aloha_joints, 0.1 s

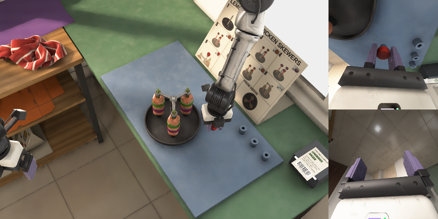R joints 75 5 -89 63 -103 83 -122, 598 20 396, 0 0 -100, 0 100 0, 94. L joints 4 69 -64 85 58 -33 41, 227 525 97, 0 0 -100, -26 96 0, 30. Torso joints 634. Base. Camera 917 436 1219, -54 -7 -84, -13 99 0
[0.075, 1.197, -1.121, 1.477, 1.019, -0.582, 0.722, 0.32, 1.311, 0.096, -1.555, 1.103, -1.798, 1.446, -2.122, 1.00, 0.634, 0.000, 0.000, 0.000]

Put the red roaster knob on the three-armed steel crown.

[0.008, 1.280, -1.066, 1.712, 0.860, -0.665, 1.071, 0.24, 1.311, 0.096, -1.555, 1.104, -1.798, 1.446, -2.122, 1.00, 0.634, 0.000, 0.000, 0.000]
